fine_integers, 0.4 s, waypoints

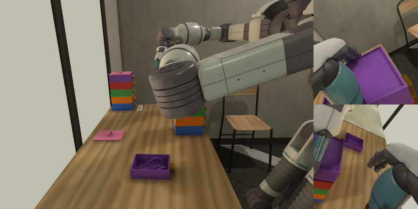R 540 -420 300, -2 0 -100, 32 95 -1, 119, tips 21 -19 149, 30 135 151, 6 135 152. L 404 -322 242, -8 -20 -98, -4 98 -19, 119, tips 21 12 152, 30 -138 149, 6 -127 155. Base. Camera 540 757 509, 3 -95 -31, -100 -3 -3
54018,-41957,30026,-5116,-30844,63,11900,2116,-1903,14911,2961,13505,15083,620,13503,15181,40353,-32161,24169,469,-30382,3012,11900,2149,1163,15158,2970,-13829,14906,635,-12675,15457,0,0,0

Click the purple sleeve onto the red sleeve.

54026,-41987,30020,-5114,-30845,59,11900,2102,-1914,14906,2965,13503,15085,604,13476,15253,40588,-32500,23569,517,-30108,2534,10877,2147,482,15284,2871,-12726,15302,741,-11605,15467,-3,-5,0
